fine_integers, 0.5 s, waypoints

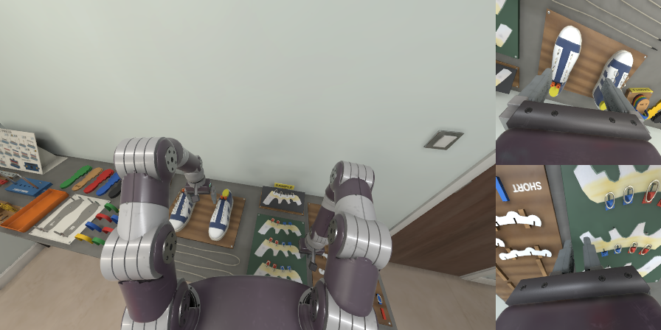R 298 -259 54, 1 1 -100, 8 100 1, 22. L 455 214 251, 0 0 -100, 0 100 0, 94. Base. Camera 26 1 886, 72 2 -69, 2 -100 0
29828,-25919,5407,1307,31327,131,2177,45488,21419,25058,-5,-31395,17,9400,0,0,0

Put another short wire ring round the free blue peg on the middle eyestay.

18484,-43142,4637,2457,31345,55,2177,45461,21353,25083,-4,-31408,6,9400,4,11,4
